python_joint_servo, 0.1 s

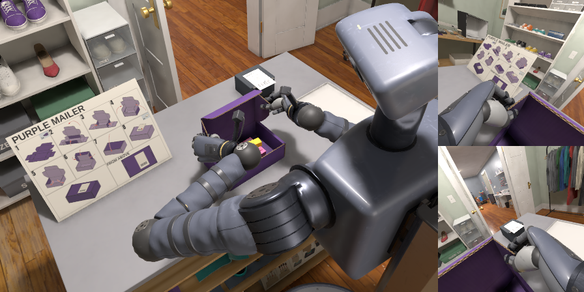R joints 17 19 -40 121 -23 -77 113, 559 -95 165, 68 46 -57, 61 -79 9, 0, tips 16 41 124, 21 55 127, 4 52 124, -12 49 121, -28 49 110. L joints 45 38 -75 125 -14 -98 149, 538 135 168, 75 -34 -56, -46 -88 -8, 0, tips 17 -39 124, 21 -54 126, 4 -51 125, -12 -46 121, -27 -49 109. Torso joints 777. Base. Camera -218 448 988, 62 -29 -73, -50 -86 -8
right.servo_j([0.296, 0.339, -0.690, 2.113, -0.408, -1.341, 1.970])
right.gripper.move(0.000)
right.move_thumb(0.016, 0.041, 0.124)
right.move_index(0.021, 0.055, 0.127)
right.move_middle(0.004, 0.052, 0.124)
right.move_ring(-0.012, 0.049, 0.121)
right.move_little(-0.028, 0.049, 0.110)
left.servo_j([0.783, 0.671, -1.301, 2.185, -0.239, -1.714, 2.607])
left.gripper.move(0.000)
left.move_thumb(0.017, -0.039, 0.124)
left.move_index(0.021, -0.054, 0.126)
left.move_middle(0.004, -0.051, 0.125)
left.move_ring(-0.012, -0.046, 0.121)
left.move_little(-0.027, -0.049, 0.109)
torso.move(0.777)
base.move(0.000, 0.000, 0.000)

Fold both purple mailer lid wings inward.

right.servo_j([0.296, 0.230, -0.760, 2.056, -0.610, -1.455, 2.097])
right.move_thumb(0.017, 0.057, 0.118)
right.move_index(0.020, 0.040, 0.121)
right.move_middle(0.004, 0.049, 0.123)
right.move_ring(-0.012, 0.048, 0.120)
right.move_little(-0.028, 0.050, 0.110)
left.servo_j([0.696, 0.504, -1.230, 2.101, -0.383, -1.871, 2.590])
left.move_thumb(0.016, -0.055, 0.117)
left.move_index(0.020, -0.041, 0.122)
left.move_middle(0.005, -0.047, 0.123)
left.move_ring(-0.012, -0.047, 0.121)
